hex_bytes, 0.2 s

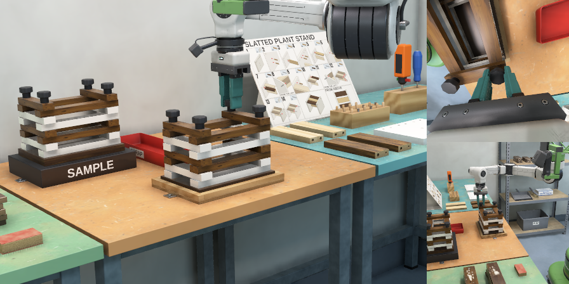R 34 305 1672, 0 100 0, -56 0 83, 28. Base. Camera 1280, -1 23 97, 100 3 0

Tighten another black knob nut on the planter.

800800800800800CC9FFF800800800
